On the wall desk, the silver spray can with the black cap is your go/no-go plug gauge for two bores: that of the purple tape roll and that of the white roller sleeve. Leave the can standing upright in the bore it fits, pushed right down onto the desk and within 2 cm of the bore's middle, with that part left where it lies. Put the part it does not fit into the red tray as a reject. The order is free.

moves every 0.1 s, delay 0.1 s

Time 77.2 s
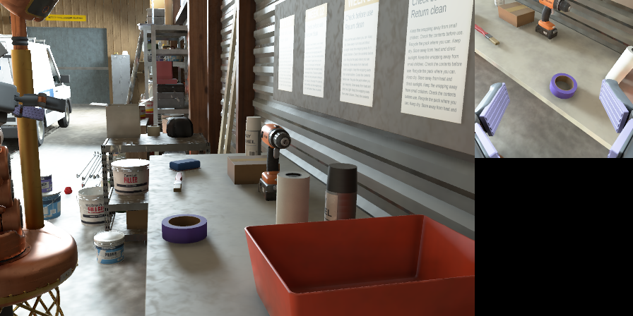C511 R406522487573527563569476431096e316495484

hold
R506501500500501500500
R516503500500502501500
R530505499500504502500
R543506498501506503500
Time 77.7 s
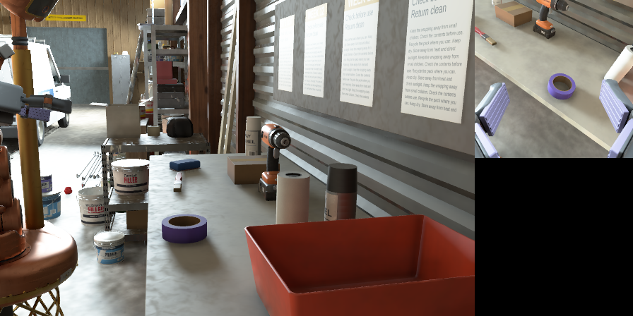C511 R411523487573528562568477430096e317495484

R550508499501508504500
R554508499501510505500
R555508499501512505500
R555509498501513505500
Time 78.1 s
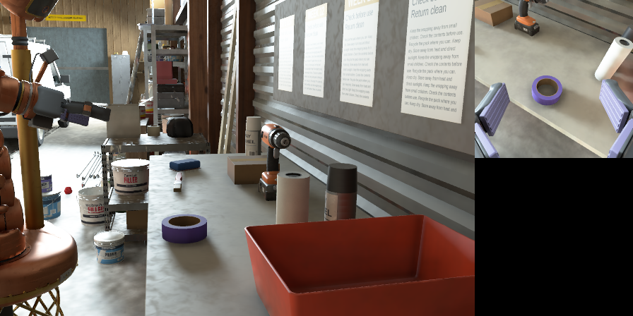C511 R432526487577532555562483423096e331492481

R554509498501513505500
R555509499501514506500
R555509499501514506500
R555509499500515506500
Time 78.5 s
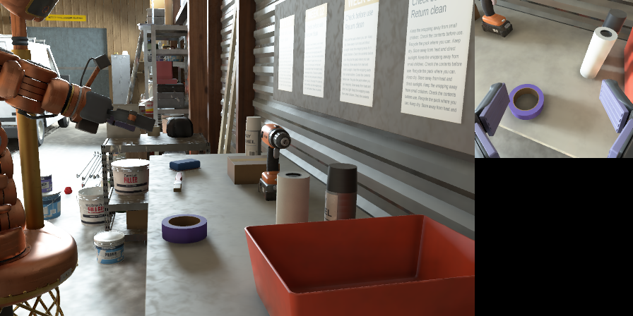C511 R453529486582537544551488415096e349488482

R555508498500515506500
R555508498501514506500
R555509497501514505500
R554509499501514505500
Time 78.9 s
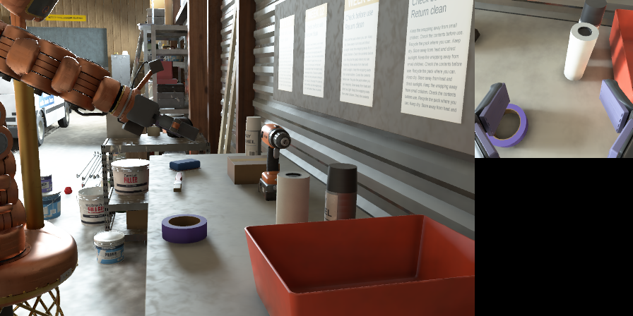C511 R479534485584546528534495406096e370485488

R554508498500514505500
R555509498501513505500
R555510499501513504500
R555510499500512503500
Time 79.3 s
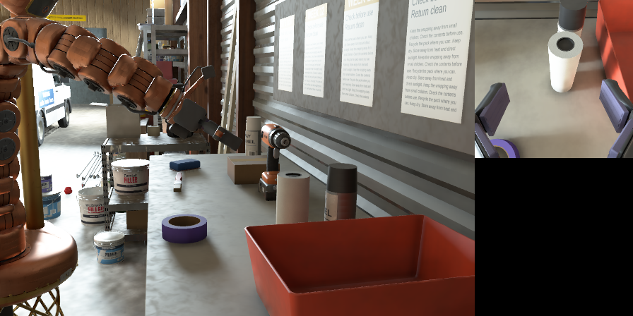C511 R502537484583554514517499402096e394485498

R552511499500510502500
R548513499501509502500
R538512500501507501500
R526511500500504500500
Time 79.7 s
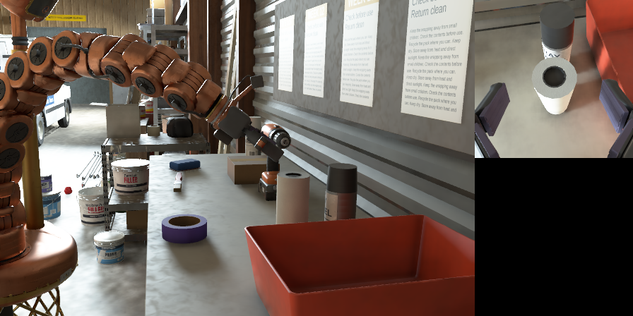C511 R521542483581559504505500400096e416493505

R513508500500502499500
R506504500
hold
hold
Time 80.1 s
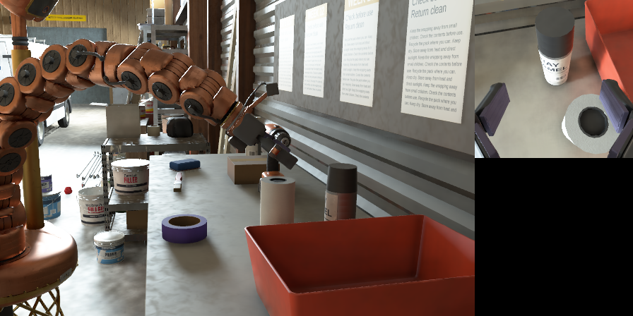C511 R528546484581559501502500400096e422498505

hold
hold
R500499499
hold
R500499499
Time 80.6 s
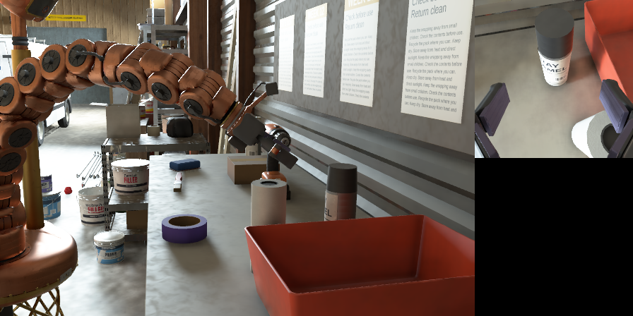C511 R528546484581559501501500400096e422497505

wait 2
R499500499500501500500
R494500492500502500500
R487501483500503500500
R479505472500504500500
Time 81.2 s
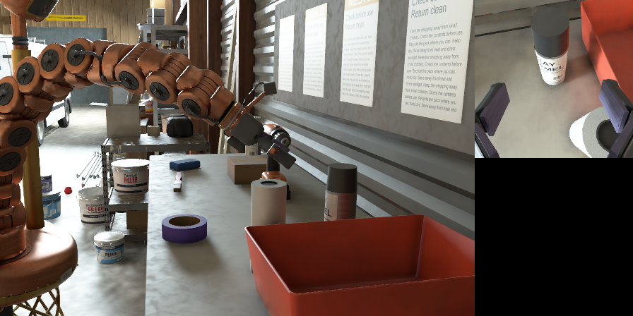C511 R526545481581559500500500400096e422497505

R475512467500506501500
R478523468500506501500
R485531475500505501490
R495534485500504501500
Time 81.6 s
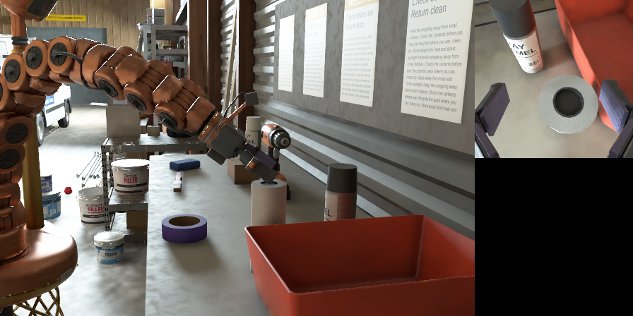C511 R517552469581558494492500400096e416496500

R502530495
R504526500
R502520500
R501511501
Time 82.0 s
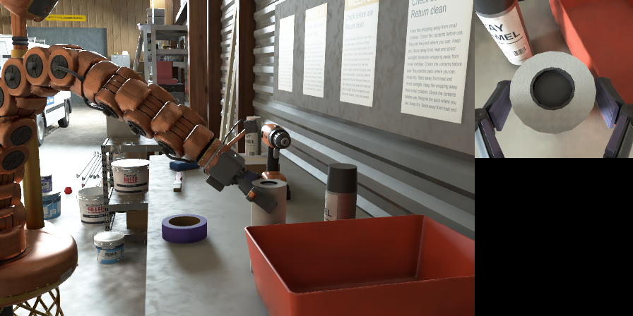C511 R518563466581559492490500400086e417501495

hold
hold
R500499499500500500464
hold
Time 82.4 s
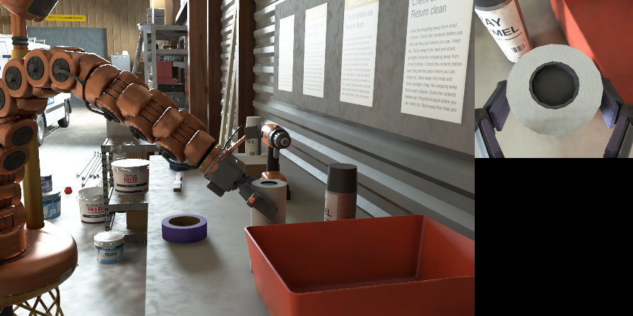C511 R518565466580559492490500401086e418502494

hold
hold
hold
hold
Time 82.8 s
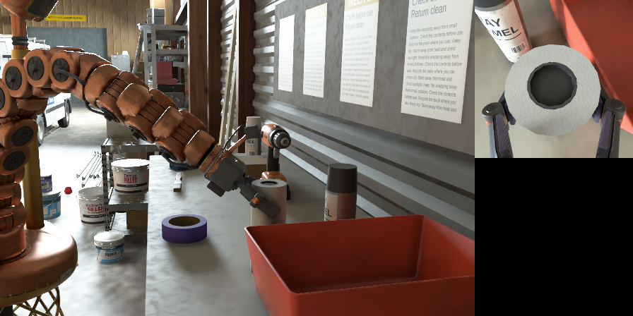C511 R518565466580559492490500401066e418502494

hold
hold
R500501500
hold
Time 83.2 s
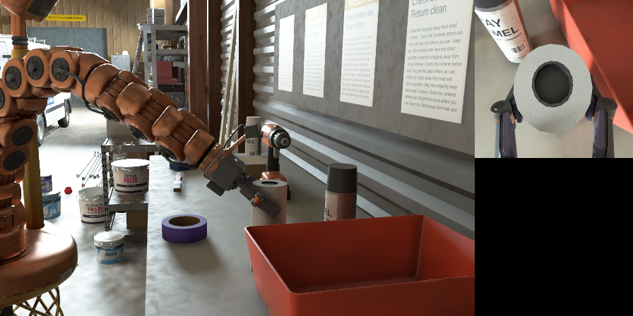C511 R518565466580559492490500401054e418502494

hold
hold
R501490500
R501478500
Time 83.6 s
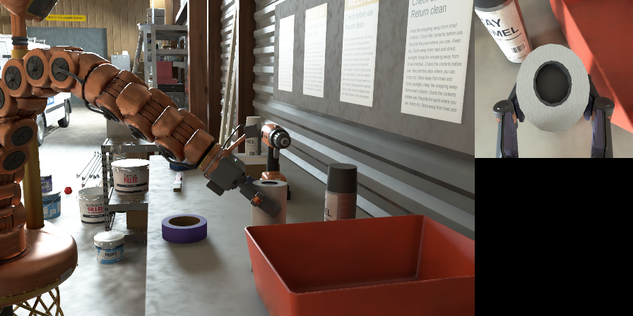C511 R518565466580559492490500401052e418502494

R500462499500501500500
R498453498500502500500
R498445495500503499500
R497445493500503500500
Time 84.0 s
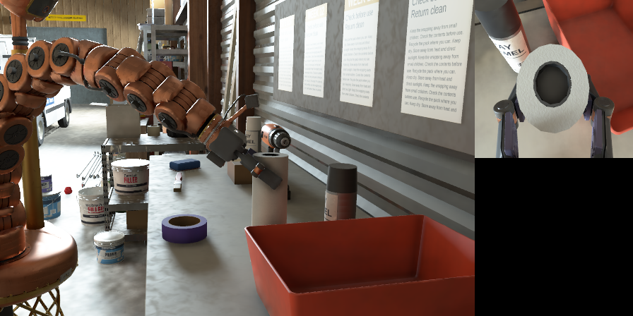C511 R518548466580559490488500401051e416496499

R494450483500503500500
R493460472500504499500
R502477458501504499500
R514492452501503499500
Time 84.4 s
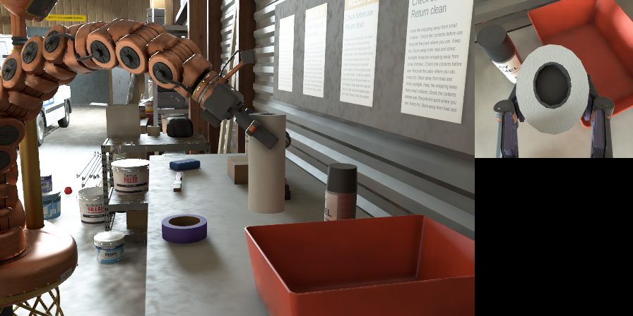C511 R516531459579559486483499402051e414491498

R521502452500502499500
R521501459500502498500e521524459
R519500468e519522469
R516503477500501499500
